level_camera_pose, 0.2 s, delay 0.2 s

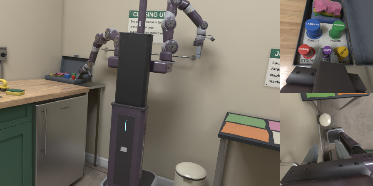R 437 -3 1712, 0 100 0, -32 0 -95, 54. L -581 300 2224, -60 70 39, 55 1 84, 25. Base. Camera 1270, 2 18 98, 100 -9 0
R609499678500600500468500405054 L355575806440570539555501584025 B500500500

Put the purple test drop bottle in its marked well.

L355575806440570539555501584035
